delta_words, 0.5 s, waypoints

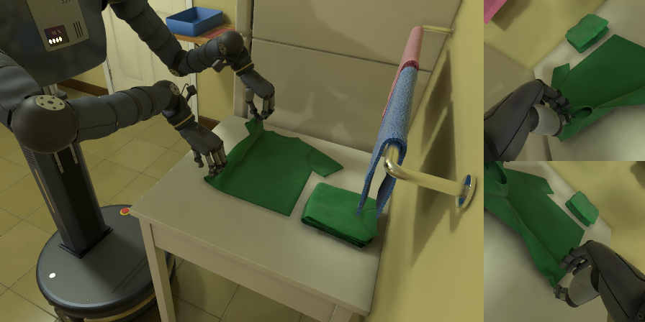R -68 572 713, 0 100 -1, 94 0 -35, 31, tips 14 24 124, 22 70 126, 4 70 125, -12 70 122, -28 72 109. L 65 513 884, 0 100 0, -88 -1 48, 0, tips 16 -46 121, 23 -58 125, 5 -56 124, -12 -53 122, -27 -55 109. Base. Camera 1422, 2 61 79, 100 -4 0

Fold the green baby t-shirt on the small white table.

R left 3 away 3 cw 1 open 6t501497501i499503499m500503500r500503500l501504500 L right 14 near 7 tipaway 0t503476486i496517493m500506497r500500500l500499500
